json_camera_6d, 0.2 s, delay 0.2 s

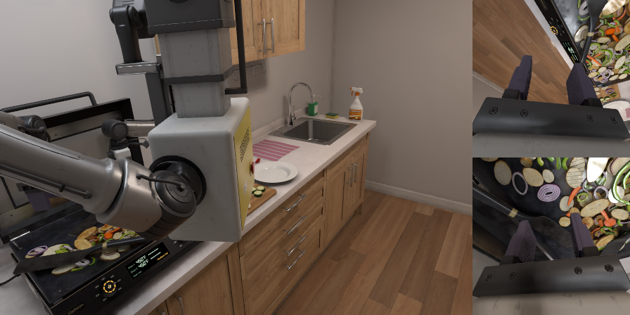R -435 55 1175, 8 92 39, 55 29 -79, 50. L -463 102 737, 8 92 39, -10 -38 92, 50. Base. Camera 1674, -8 -92 -39
{"right": {"position": [-0.435, 0.055, 1.175], "rotation": [0.833, -0.280, 0.478, 0.548, 0.289, -0.785], "gripper": 0.050}, "left": {"position": [-0.463, 0.102, 0.737], "rotation": [-0.992, 0.113, -0.058, -0.097, -0.383, 0.919], "gripper": 0.050}, "base": [0.000, 0.000, 0.000]}

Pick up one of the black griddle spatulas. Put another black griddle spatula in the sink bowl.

{"right": {"position": [-0.434, 0.067, 1.181], "rotation": [0.833, -0.280, 0.478, 0.548, 0.289, -0.785], "gripper": 0.050}, "left": {"position": [-0.462, 0.114, 0.742], "rotation": [-0.992, 0.113, -0.058, -0.097, -0.383, 0.919], "gripper": 0.050}, "base": [0.000, 0.000, 0.000]}
